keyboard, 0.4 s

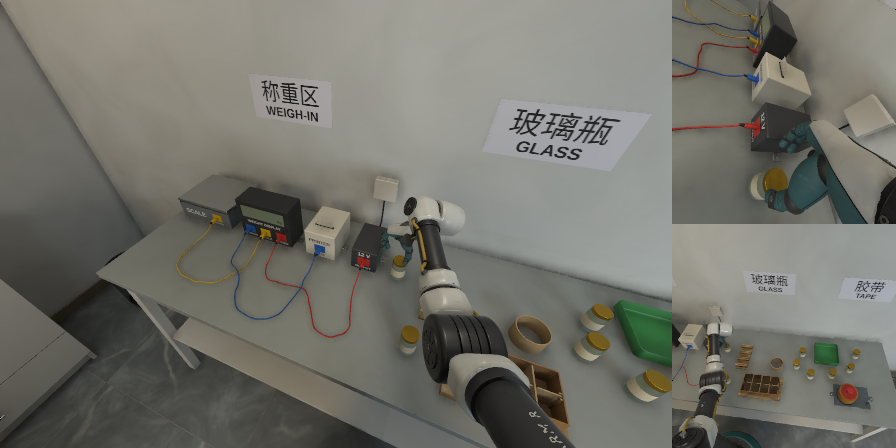R 177 601 571, 0 100 0, -61 0 79, 61, tips 15 8 124, 24 85 126, 7 85 125, -10 40 66, -21 39 59. Base. Camera 705, 0 65 76, 100 0 0

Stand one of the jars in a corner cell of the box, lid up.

> d16 f27 w1 x1
